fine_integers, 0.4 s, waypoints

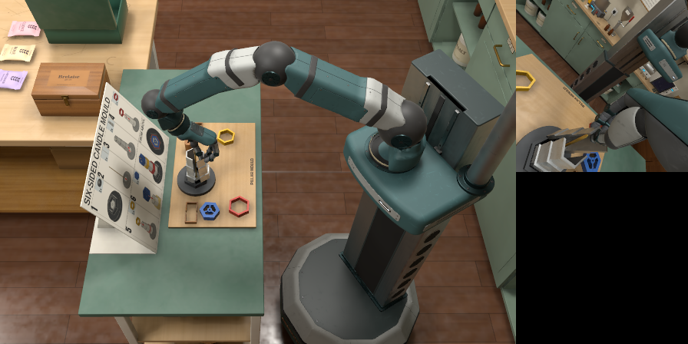R 435 -334 162, 7 7 -100, -84 54 -2, 0, tips 15 40 125, 24 54 126, 6 55 125. Base. Camera 788 530 1418, -30 -48 -82, -86 51 2
43532,-33358,16185,-14548,26753,421,0,1467,4020,12496,2410,5419,12572,612,5510,12526,0,0,0

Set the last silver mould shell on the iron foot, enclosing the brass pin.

44528,-34089,16243,-14513,26747,426,34,1534,4647,12303,2273,5084,12455,590,5246,12421,5,0,-1
